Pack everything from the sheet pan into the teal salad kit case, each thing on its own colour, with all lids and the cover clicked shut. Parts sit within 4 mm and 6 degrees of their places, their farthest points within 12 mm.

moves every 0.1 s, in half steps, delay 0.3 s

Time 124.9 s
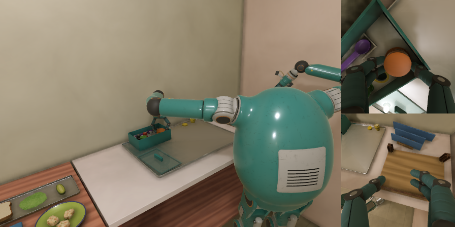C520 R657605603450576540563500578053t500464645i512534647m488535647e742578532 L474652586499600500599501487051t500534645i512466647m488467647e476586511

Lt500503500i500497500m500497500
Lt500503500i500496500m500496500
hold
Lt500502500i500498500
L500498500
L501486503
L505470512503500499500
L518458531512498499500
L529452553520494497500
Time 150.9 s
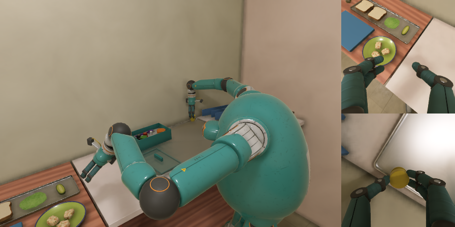C520 R531653650500600500474500404032t500476645i512525646m488526646e585586599 L417621433441577524537500593061t500539646i512461647m488462647e486588353

R500500500
hold
Rt500524491i500481494m500479494
R496498495500494500500t500521492i500483494m500482494
R490496488500486500500t500519493i500484495m500483495
R481494479498478499500t500518494i500485496e499488497
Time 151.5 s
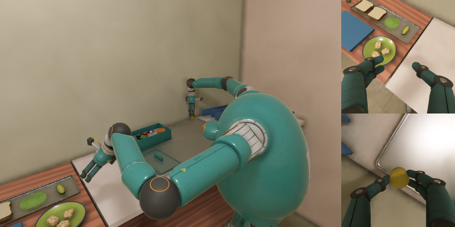C520 R531650650500600500474500404032t500476645i512525646m488526646e586585599 L417621433441577524537500593061t500539646i512461647m488462647e486588353

R477492470498470499500t500517494i500486496m500484495
R473490466500464500500t500516495i500487497m500485496
R472490463499462502500
R474490464497462501500t500516495i500488497m500486496
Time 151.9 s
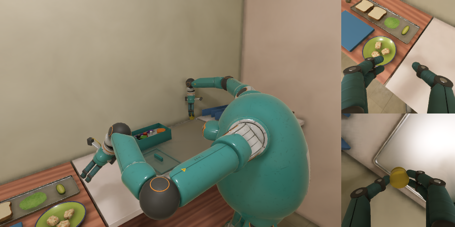C520 R529649648500600500483500401033t500476645i512525646m488526646e585584599 L417621433441577524537500593061t500539646i512461647m488462647e486588353

R474490464498462499500
R472490463500462500500
R472490463499462502500
R474490464497464501500
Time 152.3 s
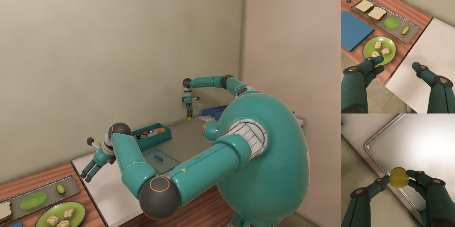C520 R523647640500600500511500401033t500475645i512525646m488526647e585582599 L417621433441577524537500593061t500539646i512461647m488462647e486588353

R472490463498464499500
R471490465500462500500
R471490465500462500500
R472490463498462499500t500515495
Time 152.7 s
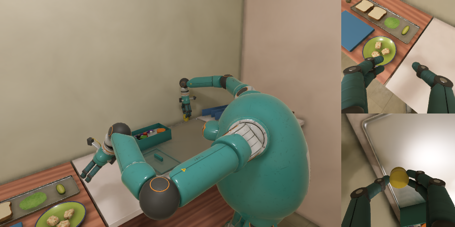C520 R517645632500600499539499408033t500475645i512525646m488526647e584582599 L417621433441577524537500593061t500539646i512461647m488462647e486588353

R472490463498462499500
R471490465500462500500
R471490465500464500500
R471490465498464499500
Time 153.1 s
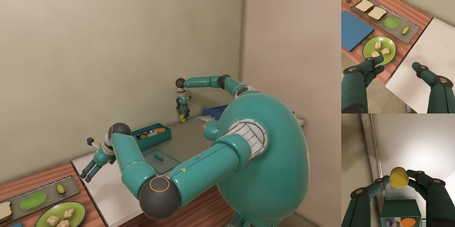C520 R511642624501600499563499423033t500475645i512525646m488526647e581582599 L417621433441577524537500593061t500539646i512461647m488462647e486588353

R470490467498462499500
R470492467500462500500
R468490466500462500500
R468490466500462500500
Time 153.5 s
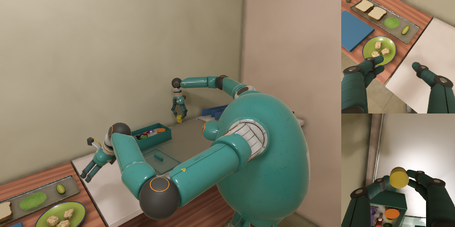C520 R505640616501600499583498444033t500475645i512525646m488526647e576582598 L417621433441577524537500593061t500539646i512461647m488462647e486588353

R468490466500462500500
R469490468498462499500
R467490467498464499500
R467490467500464500500
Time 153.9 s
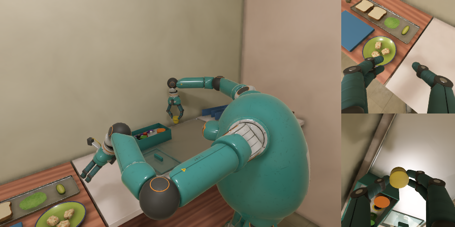C520 R498638608502600500595498470033t500475645i512525646m488526646e571583597 L417621433441577524537500593061t500539646i512461647m488462647e486588353

R467490467500462500500
R466488469500462500500
R465490471500462500500
R465490471500464500500
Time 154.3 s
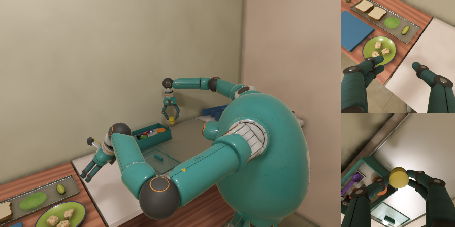C520 R491636601502600500600498498033t500475645i512525646m488526647e564583595 L417621433441577524537500593061t500539646i512461647m488462647e486588353

R466490469500464500500
R465490468500462500500
R464492470500462500500
R464492470500462500500
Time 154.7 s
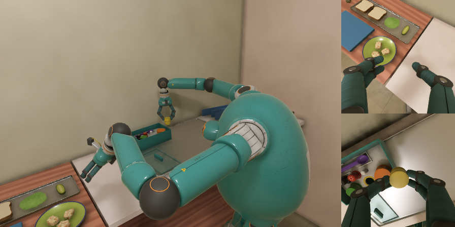C520 R483634595502600501596498527033t500475645i512525646m488526646e556583592 L417621433441577524537500593061t500539646i512461647m488462647e486588353

R465494471500462500500
R464496470500462500500
R464500470500464500500
R463504472500464500500
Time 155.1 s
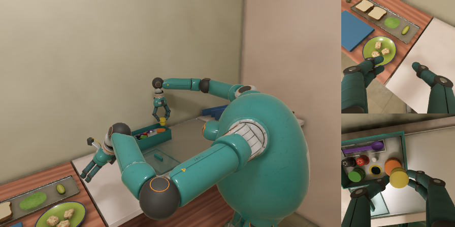C520 R475632588502600502585497553033t500475645i512525646m488526647e549583588 L417621433441577524537500593061t500539646i512461647m488462647e486588353

R464508473500462500500
R466514474502462501500
R470522476502462501500
R476530481500464500500
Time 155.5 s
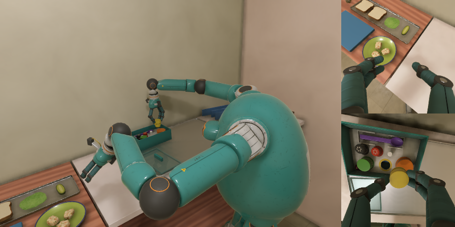C520 R467632581502600502566497575033t500475645i512525646m488526646e541583583 L417621433441577524537500593061t500539646i512461647m488462647e486588353

R482534486500468500500
R490532493500476500500
R495526497500486500500
R497514501500494500500
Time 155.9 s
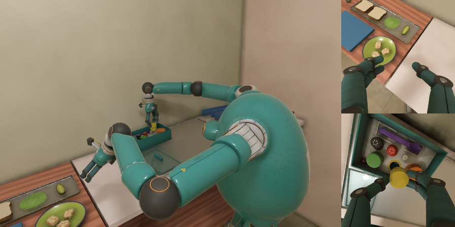C520 R461636576501600504542496591033t500475645i512525646m488526647e535584578 L417621433441577524537500593061t500539646i512461647m488462647e486588353

hold
hold
hold
R503508495499496502500
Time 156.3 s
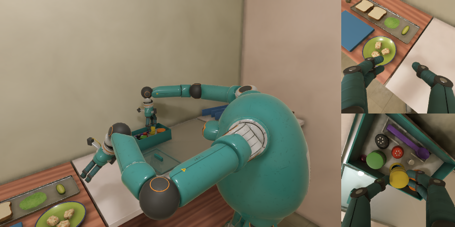C520 R459642575501600504531496595033t500475645i512525646m488526647e533587577 L417621433441577524537500593061t500539646i512461647m488462647e486588353

R504518493499494502500
R505520496
R503520499
R500520500
R498522499
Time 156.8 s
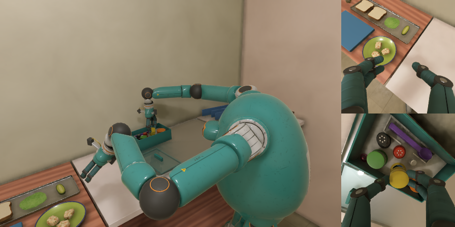C520 R459643575500600503528497596033t500475645i512525646m488526647e534588577 L417621433441577524537500593061t500539646i512461647m488462647e486588353

R500520500
R500516500
R500510500
hold
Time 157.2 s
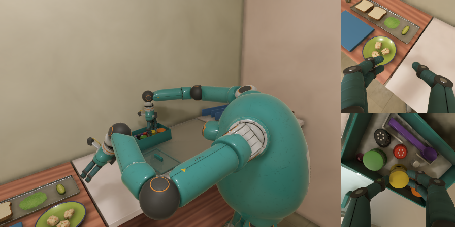C520 R460648574500600503528497596033t500475645i512525646m488526646e534590577 L417621433441577524537500593061t500539646i512461647m488462647e486588353

hold
hold
Rt500507498i500494498m500493498
Rt500499500i500499500m500499500
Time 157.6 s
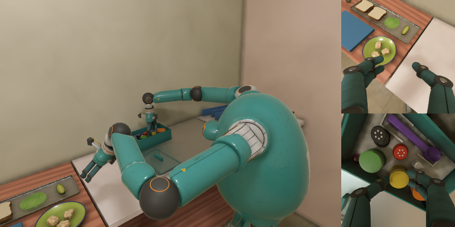C520 R460650574500600503528497596033t500475645i512525646m488526647e535591577 L417621433441577524537500593061t500539646i512461647m488462647e486588353

Rt500499500i500502500m500502500
Rt500498500i500503500m500503500
Rt500498500i500504500m500504500
hold
Rm500501500
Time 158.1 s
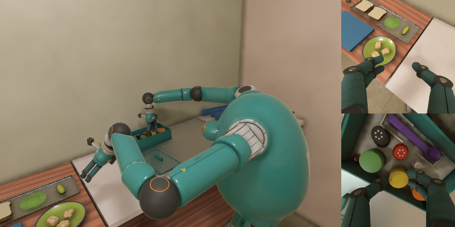C520 R460650574500600503528497596037t500473646i512526647m488528647e535591577 L417621433441577524537500593061t500539646i512461647m488462647e486588353

Rt500498500m500499500
R500492500m500499500
R500480500
R501470494502500505500
R505468487504504513500
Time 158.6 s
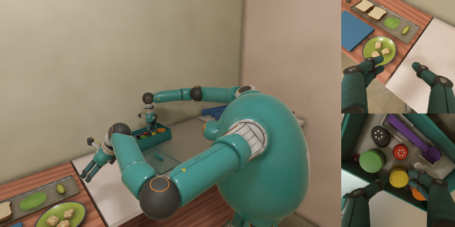C520 R460650574500600503528497596042t500470646i512529647m488530647e535591577 L417621433441577524537500593061t500539646i512461647m488462647e486588353

R508472480507510522500t500505500i500495500m500495500
R509478469509512527500
R512486459510514530500t500505500i500495500m500495500
R514490451510514530500t500501500i500499500m500499500
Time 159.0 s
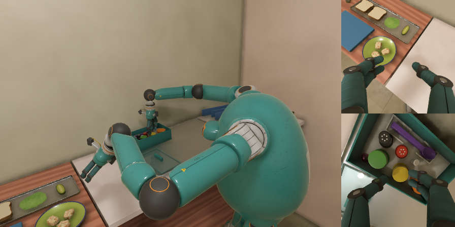C520 R460644572493600506530497595043t500470646i512529647m488530647e537589580 L417621433441577524537500593061t500539646i512461647m488462647e486588353

R515496445510516528500t500505499i500496499m500496499
R514500438510518528500t500502500i500497500m500497500
R515506427510522525500t500505499i500496499m500496499
R517510414508526520500t500500501i500499500m500499500
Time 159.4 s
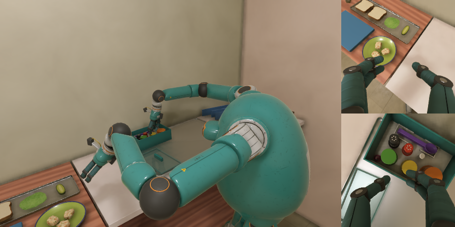C520 R462641563472595515541497591033t500474645i512525647m488525647e546588586 L417621433441577524537500593061t500539646i512461647m488462647e486588353

R519512406503528511500
R518514404497528501500
R517518410493528492500
R516518421485526486500
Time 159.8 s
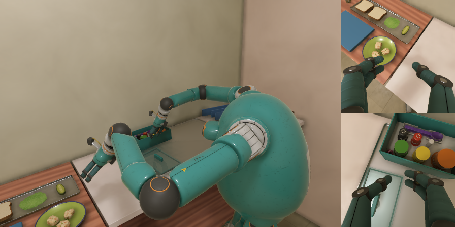C520 R466642546461588527556500583026t500478645i512522646m488522646e543591584 L417621433441577524537500593061t500539646i512461647m488462647e486588353

R511518434481522481500
R509522448481516481500t500500499
R506522462482512486500
R504520479487508491500
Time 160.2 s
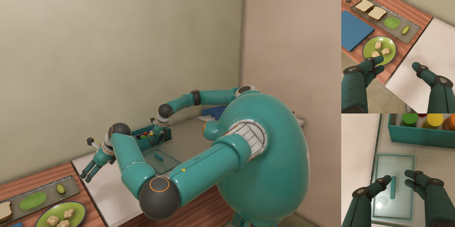C520 R470646528473592527572501570028t500477646i512522646m488522646e531597573 L417621433441577524537500593061t500539646i512461647m488462647e486588353

R502514492492504494500
hold
hold
hold
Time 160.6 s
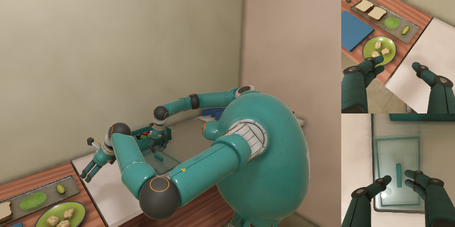C520 R471650520484597518577501564028t500477645i512522646m488522646e528600568 L417621433441577524537500593061t500539646i512461647m488462647e486588353

R502514501
R502528501501500498500
R500534500
R500532500t500503500i500497500m500497500
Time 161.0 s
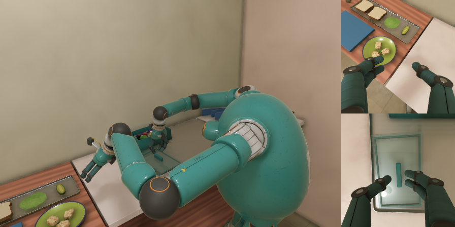C520 R471651520484597517577501563028t500477645i512522646m488522646e528601568 L417621433441577524537500593061t500539646i512461647m488462647e486588353

R500528500t500504500i500496500m500496500
R500520500
R500510500t500504500i500496500m500496500
Rt500504500i500496500m500496500
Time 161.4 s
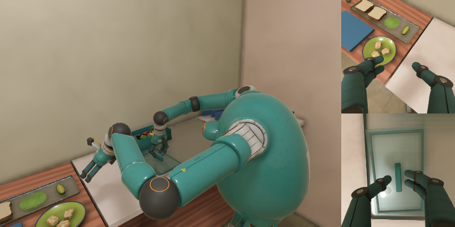C520 R471658521485597518577500563025t500478645i512521646m488521646e528604567 L417621433441577524537500593061t500539646i512461647m488462647e486588353

Rt500504500m500496500
Rt500504500i500496500m500496500
Rt500504500i500496500m500496500
Rt500504500m500496500
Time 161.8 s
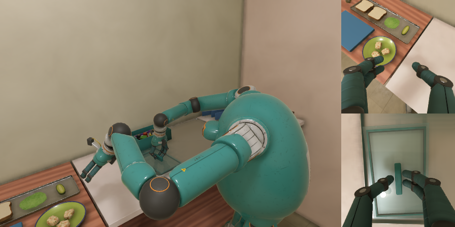C520 R471660521485597518577500563016t500483645i512516646m488516646e529605567 L417621433441577524537500593061t500539646i512461647m488462647e486588353

Rt500504499m500497499
Rt500514493i500489495m500489495
Rt500524486i500481491m500481491
R500494500t500527484i500479490m500479490
R500484500i500479490m500479490
R500472500
R501464498t500525486
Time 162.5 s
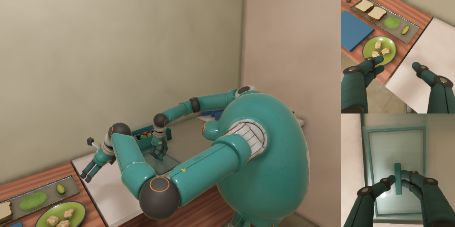C520 R471660521485597518577500563008t500487644i512513646m488513646e529606567 L417621433441577524537500593061t500539646i512461647m488462647e486588353

R501460498
R500464500
R500480500
R500494500
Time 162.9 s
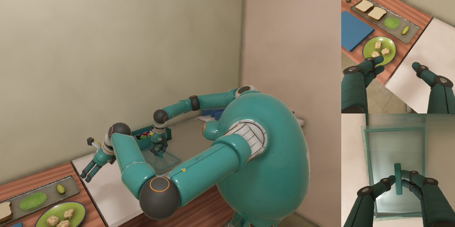C520 R471654520485597518577500563007t500488644i512513646m488513646e528603567 L417621433441577524537500593061t500539646i512461647m488462647e486588353

hold
hold
R500484500
R499468502500498500500e497472505
R497454510500492500500e500452513
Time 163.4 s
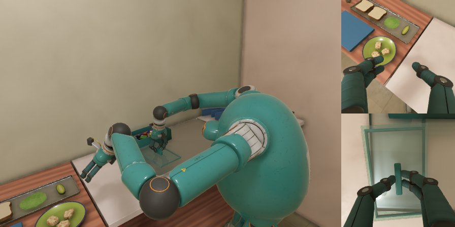C520 R471650520485597518577500563007t500488644i512513646m488513646e527600568 L417621433441577524537500593061t500539646i512461647m488462647e486588353

R495450518500484500500e506454519
R493456530500474500500
R491466540500466500500
R489476548501464498500
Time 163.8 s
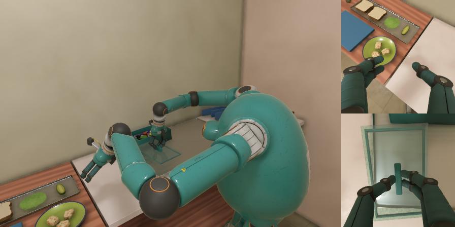C520 R471644521485597517576500565007t500488644i512513646m488513646e527595569 L417621433441577524537500593061t500539646i512461647m488462647e486588353

R485482551501464498500
R486488554501464498500
R486494554500464500500
R486498554500464500500
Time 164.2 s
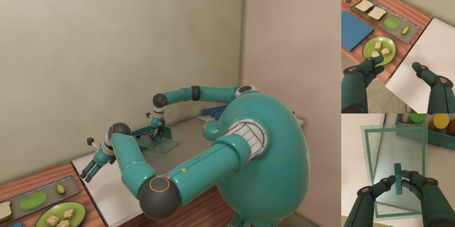C520 R469637529481597514559500581007t500488644i512513646m488513646e532589575 L417621433441577524537500593061t500539646i512461647m488462647e486588353

R486500554502462501500
R486500554502462501500
R487502556500464500500
R487504556500464500500
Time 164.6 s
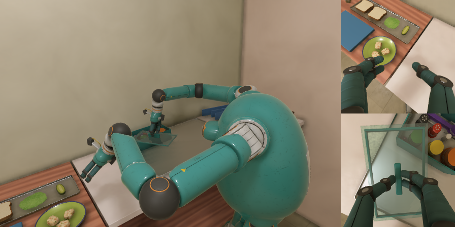C520 R466635541479597509535499594007t500488644i512513646m488513646e538587580 L417621433441577524537500593061t500539646i512461647m488462647e486588353

R486504554503464499500
R486504554502464501500
R486504554502462501500
R486504554502462501500
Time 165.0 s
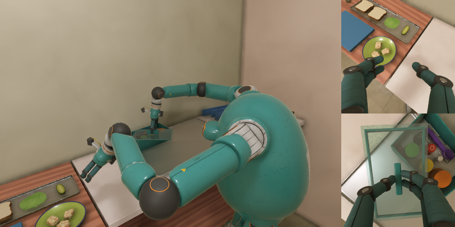C520 R463636553477597503507499600007t500488644i512513646m488513646e543587584 L417621433441577524537500593061t500539646i512461647m488462647e486588353

R486504554502464501500
R486504554502464501500
R486504554502464501500
R485504551500464500500
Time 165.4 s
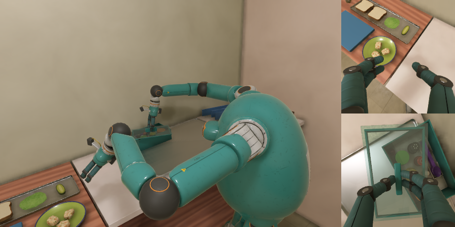C520 R460637565476597498480497598007t500488644i512513646m488513646e545587586 L417621433441577524537500593061t500539646i512461647m488462647e486588353

R487504547502466501500
R491502536502474501500
R494500521502484501500
R497498510500492500500
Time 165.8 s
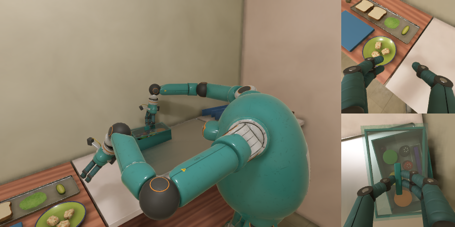C520 R456638576477597492454496589007t500488644i512513646m488513646e544588585 L417621433441577524537500593061t500539646i512461647m488462647e486588353

hold
R500500500
hold
hold
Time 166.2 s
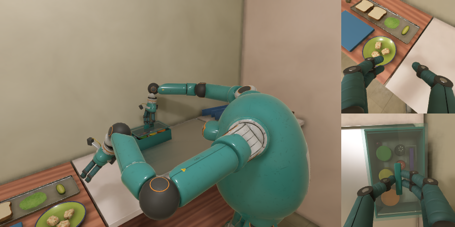C520 R455638582478597490443496582007t500488644i512513646m488513646e542588584 L417621433441577524537500593061t500539646i512461647m488462647e486588353

R503504499502502501500
R503510499
R503512499
R500510500
R500510500t500524487i500478489m500478489
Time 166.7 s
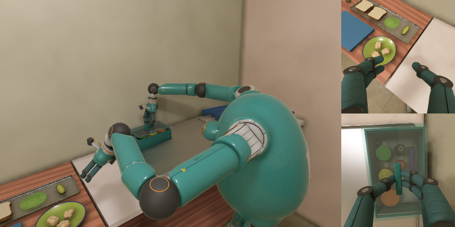C520 R455639582478597491443495582007t500488644i512513646m488513646e543588584 L417621433441577524537500593061t500539646i512461647m488462647e486588353

R500510500
R500508500
R500506500
hold
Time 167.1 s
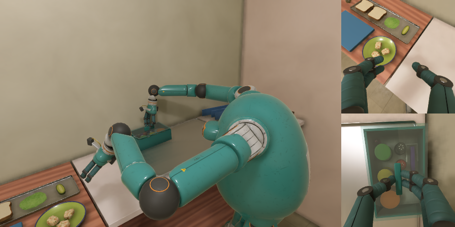C520 R455641582478597491443495582007t500488644i512513646m488513646e543589584 L417621433441577524537500593061t500539646i512461647m488462647e486588353

hold
R500500500
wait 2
R500504500
R501506498
R503510499
R502514501
R502518501501500498500
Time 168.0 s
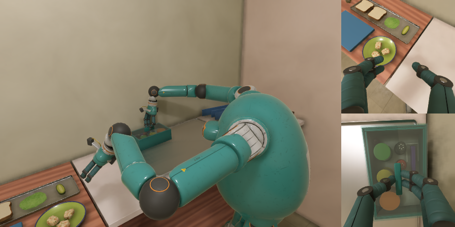C520 R455643582477597491443495582007t500488644i512512646m488512646e543590584 L417621433441577524537500593061t500539646i512461647m488462647e486588353

R503520499
R503524499
R503526499
R504528500t500525486i500479491m500479491
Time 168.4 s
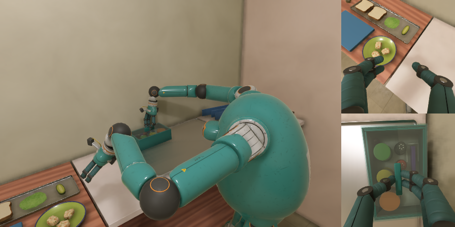C520 R455643582477597491443494582007t500488644i512512646m488512646e543590584 L417621432441577524537500593061t500539646i512461647m488462647e486588353

R504532500
R504534500
R504536500
hold
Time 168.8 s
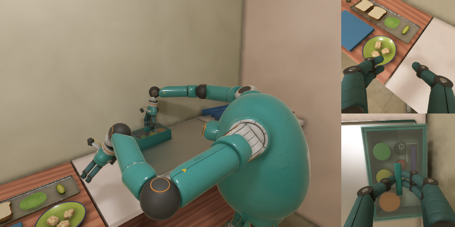C520 R455643582476597491443494582007t500488644i512513645m488513645e543591584 L417621432441577524537500593061t500539646i512461647m488462647e486588353

hold
R502528501
R502518501
R502508501
R500500500
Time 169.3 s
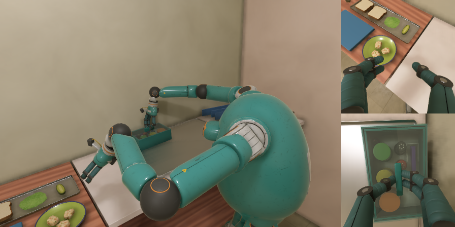C520 R455643582476597491443493582007t500489643i512513646m488513646e544591585 L417622432441577524537500593061t500539646i512461647m488462647e486588354

R500496500
R500494500
R500492500
R500492500
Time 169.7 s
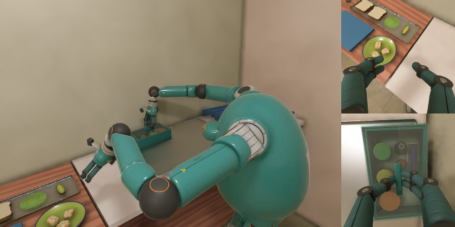C520 R455643582478597491443494582007t500488644i512513646m488513646e543590584 L417621433441577524537500593061t500539646i512461647m488462647e486588353

R500492500
hold
hold
hold
hold
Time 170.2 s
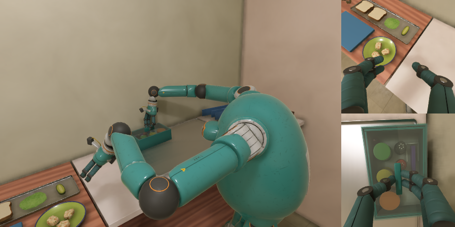C520 R455643582478597491443495582008t500488644i512513646m488513646e543590584 L417620433441577524537500593061t500539646i512461647m488462647e486588353

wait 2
R501500498
R501504498t500520490i500484493m500484493
Rt500507497i500494498m500494498
Rt500499500i500501500m500501500
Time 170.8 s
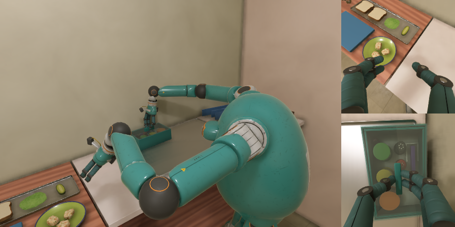C520 R455642582478597491443494582008t500488644i512513646m488513646e543590584 L417620433441577524537500593061t500539646i512461647m488462647e486588353

Rt500498500i500502500m500502500
Rt500497500i500503500m500503500
Rt500497500i500504500m500504500
Rt500495500i500505500m500505500
R502504501
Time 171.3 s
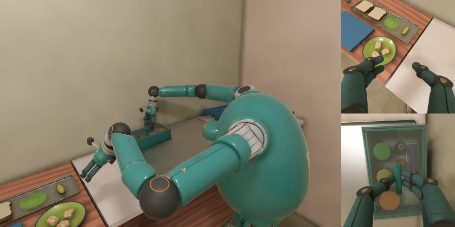C520 R455643582477597491443494582012t500485645i512515647m488514647e543590584 L417621433441577524537500593061t500539646i512461647m488462647e486588353

hold
Rt500498501
R500498500
R500486500
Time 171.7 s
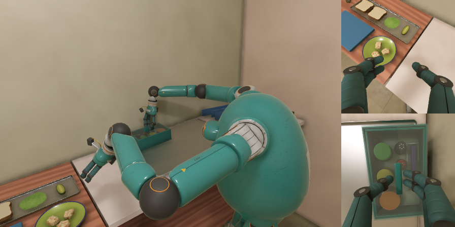C520 R455643582478597491443495582021t500481645i512519647m488519647e543590584 L417621433441577524537500593061t500539646i512461647m488462647e486588353

R500470500
R502444501
R504424502t500496500i500504500m500504500
R509426505t500488500i500512500m500512500
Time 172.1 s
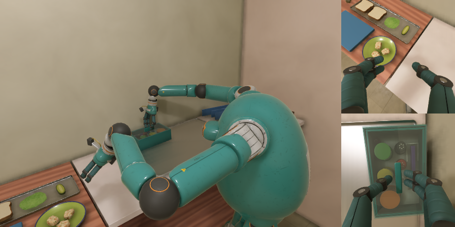C520 R455641582478597491443495582024t500479646i512520647m488520647e543590584 L417621433441577524537500593061t500539646i512461647m488462647e486588353

R515442506t500483500i500517500m500517500
R519462507
R520476508
R512488506
